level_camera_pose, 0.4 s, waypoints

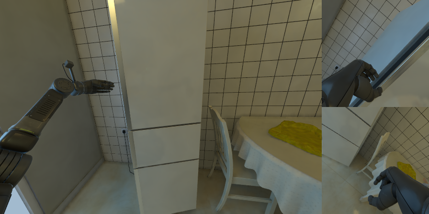R 493 312 182, 0 100 0, 3 0 100, 20, tips 15 23 124, 15 71 125, 6 43 74, -10 40 66, -22 39 59. L -282 59 652, 88 19 43, 42 10 -90, 26, tips 15 -26 124, 21 -67 125, 4 -67 125, -13 -68 122, -28 -70 109. Base. Head 19 9. Camera 1314, -2 30 95, 100 5 0
R623578295500600500503500600020t500500500i500500500m500500500r500500500l500500500 L430515413588519543542510410026t500500500i500500500m500500500r500500500l500500500 B500500500 E500500

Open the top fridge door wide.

Rt501500500l501499500 L430507419587501550550500413026
